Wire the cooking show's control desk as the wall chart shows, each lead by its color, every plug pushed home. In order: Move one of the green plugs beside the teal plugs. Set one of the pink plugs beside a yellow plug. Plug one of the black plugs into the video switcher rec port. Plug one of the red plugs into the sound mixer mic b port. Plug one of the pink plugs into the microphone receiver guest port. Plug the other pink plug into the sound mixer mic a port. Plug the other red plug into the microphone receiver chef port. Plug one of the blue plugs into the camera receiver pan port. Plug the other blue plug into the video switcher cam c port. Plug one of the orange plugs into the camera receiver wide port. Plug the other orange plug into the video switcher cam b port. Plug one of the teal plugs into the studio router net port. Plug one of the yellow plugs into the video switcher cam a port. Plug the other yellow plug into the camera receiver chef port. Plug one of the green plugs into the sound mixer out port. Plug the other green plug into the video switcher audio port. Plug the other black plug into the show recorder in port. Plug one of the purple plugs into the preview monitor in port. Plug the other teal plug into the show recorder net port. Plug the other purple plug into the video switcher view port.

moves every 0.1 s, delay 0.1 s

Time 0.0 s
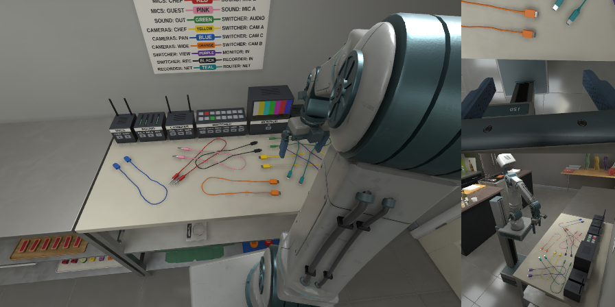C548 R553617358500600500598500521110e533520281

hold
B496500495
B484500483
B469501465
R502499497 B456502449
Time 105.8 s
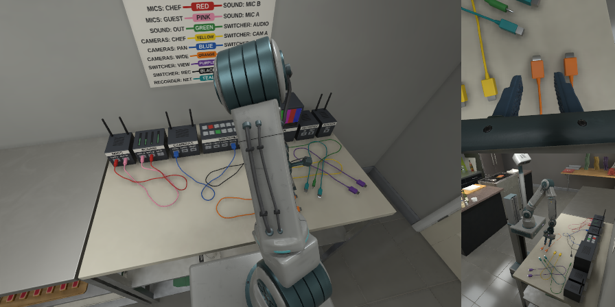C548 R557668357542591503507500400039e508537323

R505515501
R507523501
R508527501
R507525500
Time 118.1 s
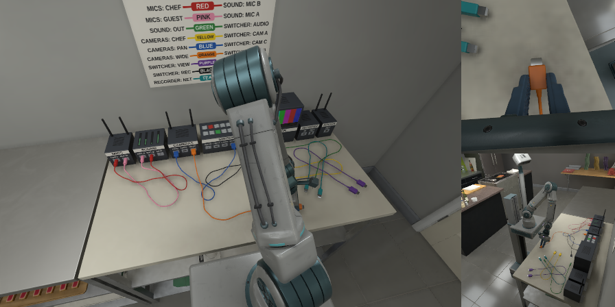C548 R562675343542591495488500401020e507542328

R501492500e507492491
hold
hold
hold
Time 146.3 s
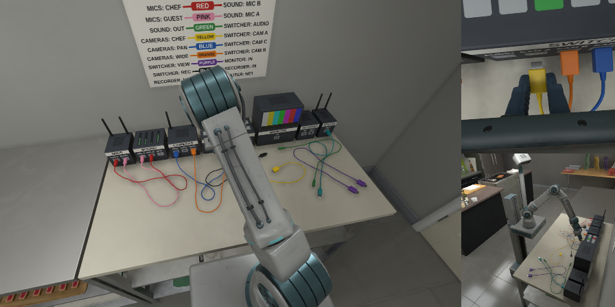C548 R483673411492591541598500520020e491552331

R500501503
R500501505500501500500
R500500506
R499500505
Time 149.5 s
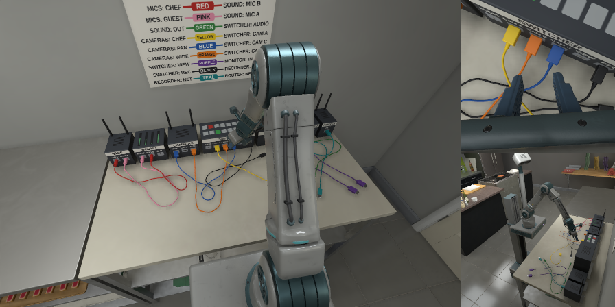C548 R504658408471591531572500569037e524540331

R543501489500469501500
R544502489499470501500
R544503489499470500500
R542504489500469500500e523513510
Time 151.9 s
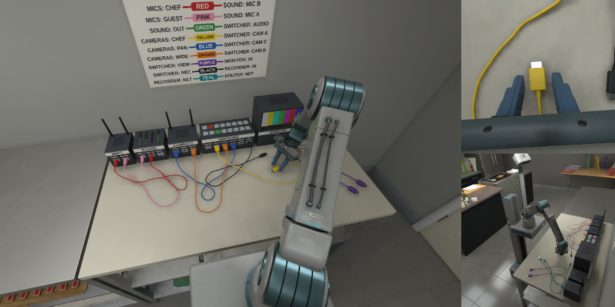C548 R550681393466591475442500582034e557564348

hold
R500501500
R500500500500500500466
hold
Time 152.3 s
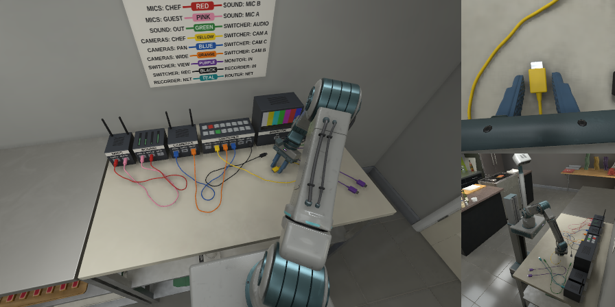C548 R550683393466591476442500582034e557565349

hold
hold
R500499500
R500494500
R500487500
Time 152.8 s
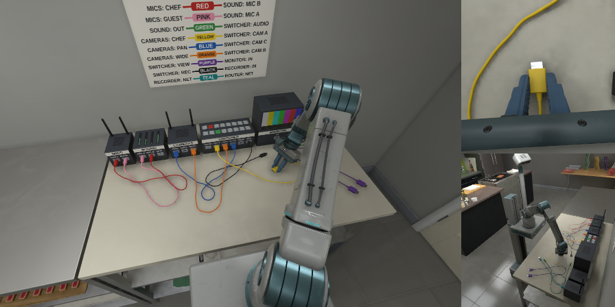C548 R550683393466591476442500582020e557565349

R500480500
R500475500
R500477500
R500483500
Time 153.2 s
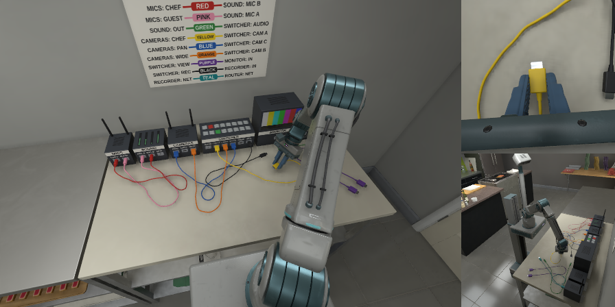C548 R550675393466591476442500582020e556560345

R500492500
hold
R500500500
hold
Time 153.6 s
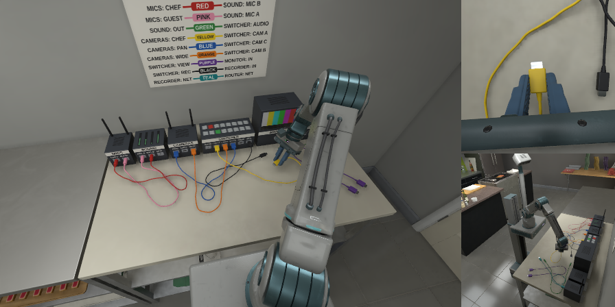C548 R550670393466591476442500582020e556558344

R499499500500501500500
R492494500500505500500
R482488499500510500500
R470481498500516500500
R459477497500522500500
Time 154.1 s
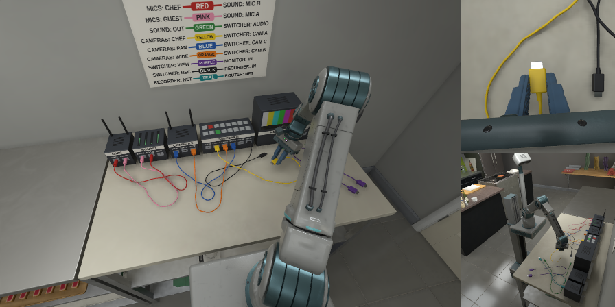C548 R546668393464591478449500586020e554555342

R451480497500526500500
R446487497500528500500e472476482
R444494497500529500500e471480484
R443498497500529500500e473484485
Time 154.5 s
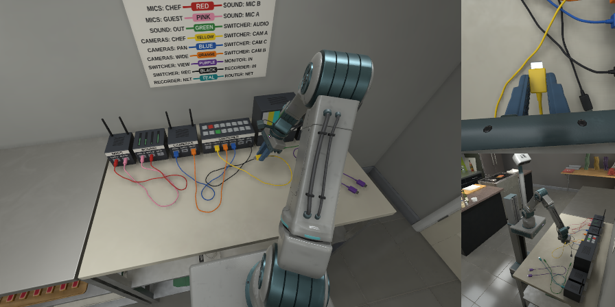C548 R525660391459591493484500599020e544544334

R442500497501529501500e473487487
R442501497501529501500
R442503497500529500500
R442504497500529500500
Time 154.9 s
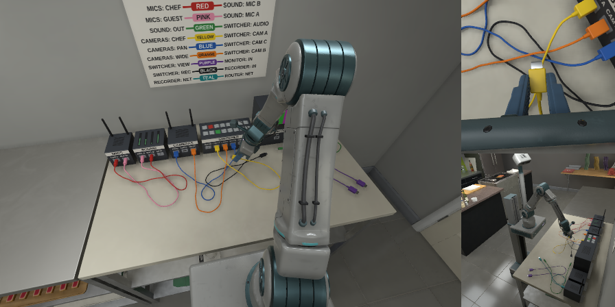C548 R500660390459590512528500596020e532538328

R442503497500529500500
R444503497500528500500
R450503498501525500500
R456503499501523500500e449505486
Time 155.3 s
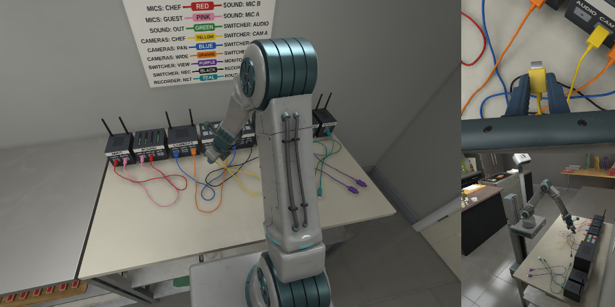C548 R473662388469591529569501572020e510537323

R459504501500522500500e443509482
R460507507500522500500e435516480
R460510511500523500500e431525477
R467514521501521500500e439533485
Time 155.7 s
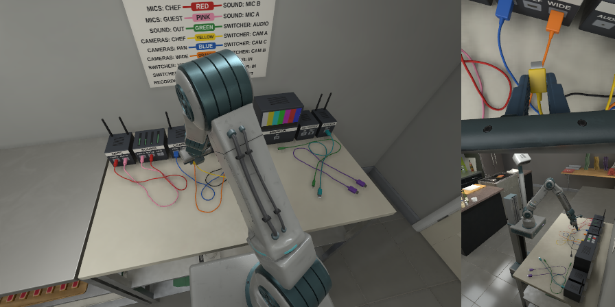C548 R457664389479591536587501549020e490541318

R478518532501518500500e450540498
R488519532500514500500e465536506
R494515524500509500500
R498507513501505500500
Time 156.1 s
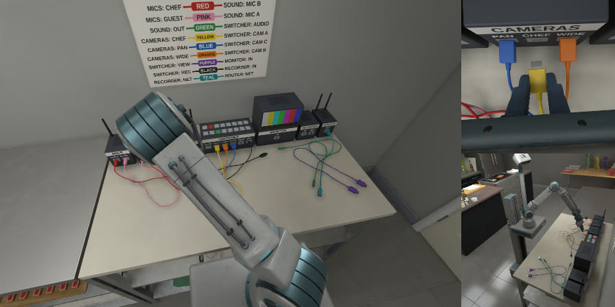C548 R447671400490591541597500524020e468557314

hold
hold
R500500502500501500500
R499501504
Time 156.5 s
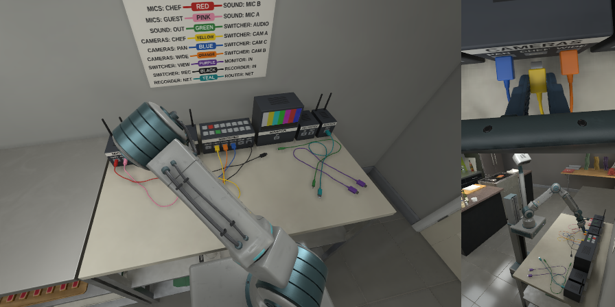C548 R446673403492590542598500519020e465561316

R499501505500501500500
R500500505
R500500504
R499500505
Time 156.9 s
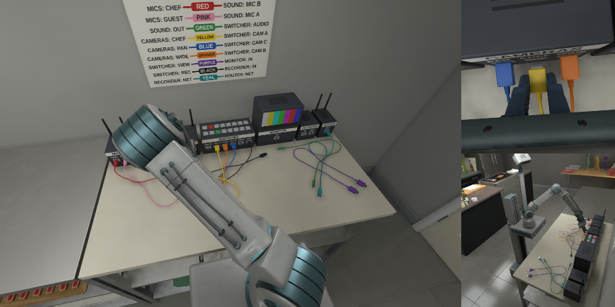C548 R445673405492590542598500518020e464562316

R499499507
R499499509
R498500511
R498500513
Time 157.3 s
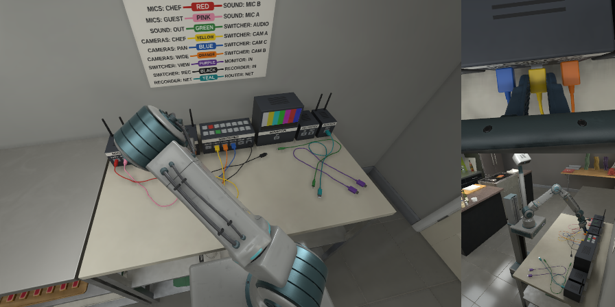C548 R445673407492591541598500518020e464564318

R498500511
R499500508
R499500504
R500500499
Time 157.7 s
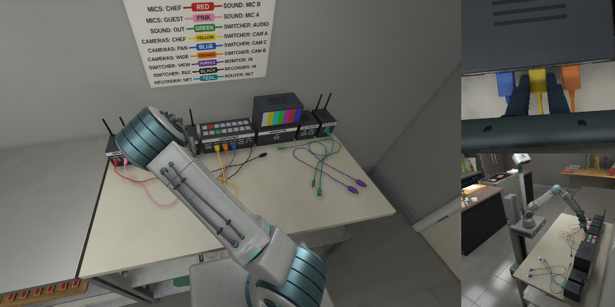C548 R445673409493591541598500518020e464565319

R501500498
hold
hold
R501499499500501500515
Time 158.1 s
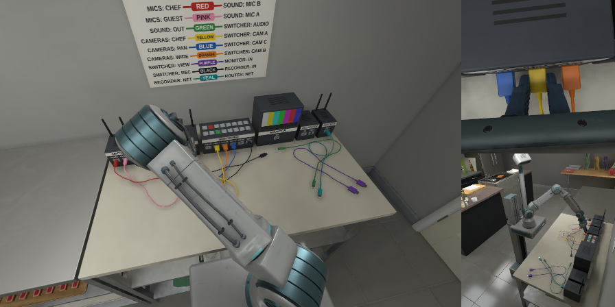C548 R445673408492590542598500518020e465564318

R501500499500501500510
hold
hold
R501495498
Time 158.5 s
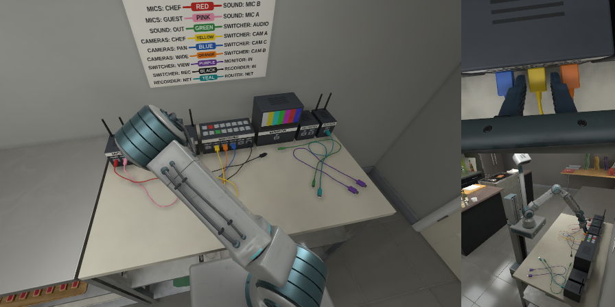C548 R445673408492590542598500518030e464564318

R502486493
R503479486
R504477478
R505478471
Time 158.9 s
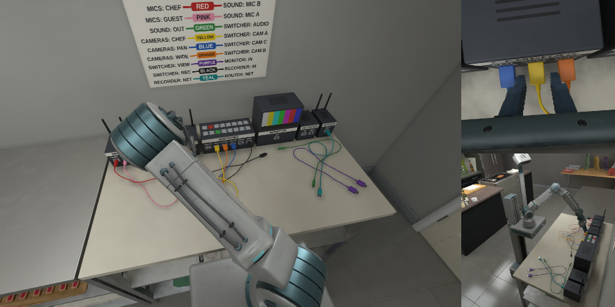C548 R446668404492590542598500518030e465559314

R507479466
R507479463
R507478461
R508476458
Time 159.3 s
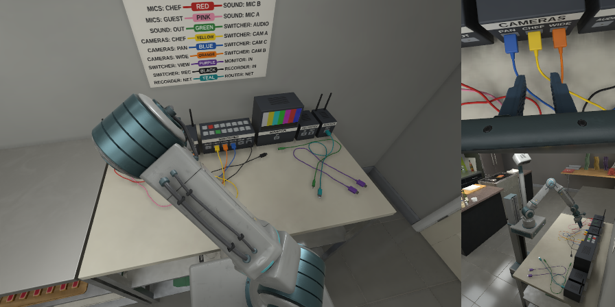C548 R448659390492590543598500518030e469548302

R509475456
R509474455
R508475455e516482452
R507479462e515487458
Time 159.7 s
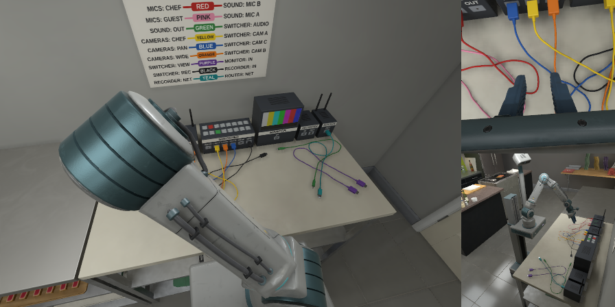C548 R452648372492590543598501518030e476537284

R505484472
R503491484
R501497494
hold
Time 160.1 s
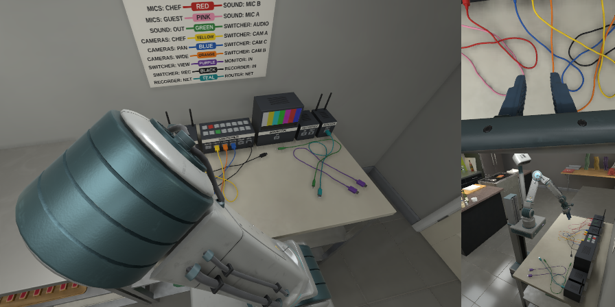C548 R455641359492590542598501518030e482532270

R500500501
hold
hold
R501500502499501500500
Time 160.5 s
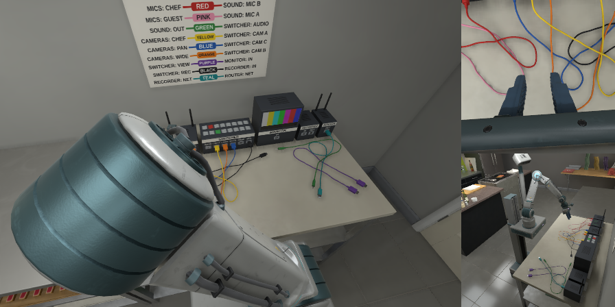C548 R455641359492590542598500518030e482533270

R503500504499503501500
R506501507499506501500
R509502509498509502500e496502507
R510502512498512502500e496502511
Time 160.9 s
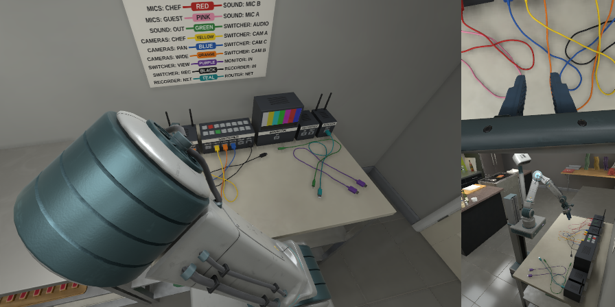C548 R457641361494591541599502511030e481533271

R513502514498514502500e495503513
R516503516497517503500e494504515
R519504518497519504500e494505518
R523505520497521503500e494506520
